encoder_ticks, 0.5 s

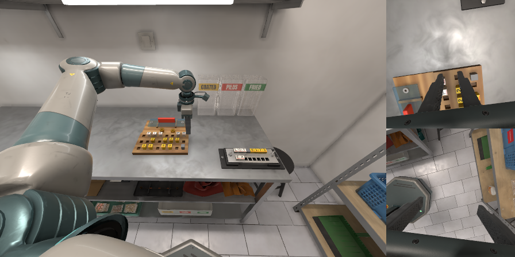R joints 31 106 -12 127 -67 97 -147, 338 -499 238, 0 0 -100, 0 -100 0, 128. L joints 105 47 -107 106 -82 81 -10, 590 267 97, 0 -1 -100, -92 -40 0, 33. Torso joints 616. Base. Head 24 41. Camera 131 34 550, 69 31 -66, 41 -91 0
2406,3254,1907,3497,1288,3151,372,128,3242,2583,827,3255,1116,2964,1939,33,616,0,0,2048,2322,2513

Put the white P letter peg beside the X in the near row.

2406,3254,1906,3497,1287,3151,373,128,3224,2648,793,3226,1087,2943,1853,33,617,0,0,2048,2320,2513
